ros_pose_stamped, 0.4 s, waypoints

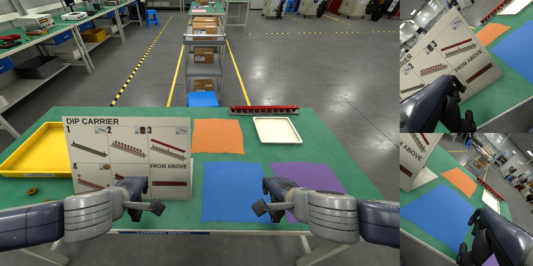R 345 -200 112, 0 1 -100, 100 0 0, 27, tips 17 18 106, 17 76 108, 6 43 74, -10 40 66, -21 39 59. L 348 166 112, 0 0 -100, -100 0 0, 28, tips 16 -17 106, 16 -76 108, 6 -44 74, -10 -40 66, -22 -39 59. Base. Head 0 43. Camera 115 -1 610, 73 0 -68, 0 -100 0
right_pose: {position: {x: 0.3452, y: -0.1998, z: 0.1116}, orientation: {x: -0.708, y: -0.707, z: -0.002, w: 0.003}}
right_gripper: {position: 0.0268}
right_thumb: {thumb_x: 0.0166, thumb_y: 0.0178, thumb_z: 0.1064}
right_index: {index_x: 0.0167, index_y: 0.0761, index_z: 0.1077}
right_middle: {middle_x: 0.0064, middle_y: 0.0431, middle_z: 0.0741}
right_ring: {ring_x: -0.0097, ring_y: 0.0400, ring_z: 0.0657}
right_little: {little_x: -0.0215, little_y: 0.0395, little_z: 0.0594}
left_pose: {position: {x: 0.3476, y: 0.1664, z: 0.1119}, orientation: {x: -0.706, y: 0.708, z: -0.001, w: 0.002}}
left_gripper: {position: 0.0276}
left_thumb: {thumb_x: 0.0158, thumb_y: -0.0174, thumb_z: 0.1065}
left_index: {index_x: 0.0164, index_y: -0.0764, index_z: 0.1075}
left_middle: {middle_x: 0.0061, middle_y: -0.0436, middle_z: 0.0740}
left_ring: {ring_x: -0.0101, ring_y: -0.0404, ring_z: 0.0661}
left_little: {little_x: -0.0216, little_y: -0.0389, little_z: 0.0593}
base: {forward: 0.0000, left: 0.0000, turn_left: 0.000}
head: {pan: 0.000, tilt: 0.749}

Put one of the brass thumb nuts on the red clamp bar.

right_pose: {position: {x: 0.3452, y: -0.1991, z: 0.1118}, orientation: {x: -0.708, y: -0.707, z: -0.002, w: 0.003}}
right_gripper: {position: 0.0272}
right_thumb: {thumb_x: 0.0166, thumb_y: 0.0176, thumb_z: 0.1063}
right_middle: {middle_x: 0.0064, middle_y: 0.0436, middle_z: 0.0735}
right_ring: {ring_x: -0.0098, ring_y: 0.0400, ring_z: 0.0652}
right_little: {little_x: -0.0213, little_y: 0.0395, little_z: 0.0595}
left_pose: {position: {x: 0.3476, y: 0.1671, z: 0.1117}, orientation: {x: -0.706, y: 0.708, z: -0.001, w: 0.001}}
left_thumb: {thumb_x: 0.0154, thumb_y: -0.0175, thumb_z: 0.1070}
left_index: {index_x: 0.0164, index_y: -0.0757, index_z: 0.1075}
left_middle: {middle_x: 0.0061, middle_y: -0.0435, middle_z: 0.0736}
left_ring: {ring_x: -0.0102, ring_y: -0.0404, ring_z: 0.0654}
left_little: {little_x: -0.0216, little_y: -0.0390, little_z: 0.0595}
base: {forward: 0.0018, left: 0.1301, turn_left: 0.003}
head: {pan: 0.002, tilt: 0.750}
